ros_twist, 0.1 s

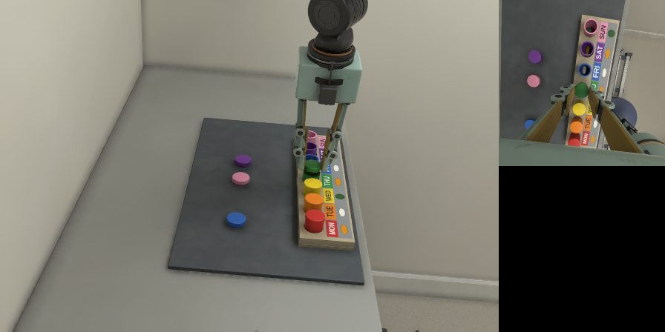R 613 -97 90, 5 -7 -100, -83 -55 0, 37. Base. Camera 103 904 766, 47 -70 -54, -80 -59 7

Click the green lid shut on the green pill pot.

twist: {linear: {x: -0.001, y: 0.000, z: -0.020}, angular: {x: 0.00, y: 0.00, z: 0.00}}
gripper: {position: 0.026}
cmd_vel: {linear: {x: 0.000, y: 0.000}, angular: {z: 0.00}}
